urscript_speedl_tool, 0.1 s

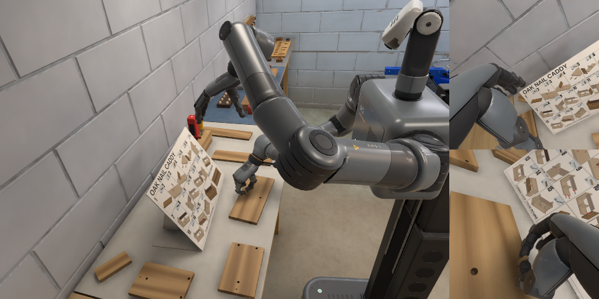R 10 866 932, -7 100 -5, -88 -8 -47, 0, tips 17 35 107, 25 54 109, 6 45 63, -13 42 57. L -43 402 766, 0 100 0, 99 0 -11, 96, tips 17 13 122, 29 -106 123, 6 -107 125, -18 -107 121. Base. Camera 892, -5 57 82, 100 8 0

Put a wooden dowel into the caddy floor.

speedl(in_tool([0.000, 0.000, 0.000, 0.00, 0.00, 0.00]), a=5) # right
rq_move(255) # right
set_thumb([0.003, -0.030, 0.009]) # right
set_index([0.000, 0.039, 0.032]) # right
set_middle([0.000, 0.000, 0.000]) # right
set_ring([-0.001, -0.011, 0.011]) # right
speedl(in_tool([0.000, 0.000, 0.000, 0.00, 0.00, 0.00]), a=5) # left
rq_move(0) # left
set_thumb([0.000, 0.000, 0.000]) # left
set_index([0.000, 0.000, 0.000]) # left
set_middle([0.000, 0.000, 0.000]) # left
set_ring([0.000, 0.000, 0.000]) # left
set_base([0.000, 0.000, 0.00])
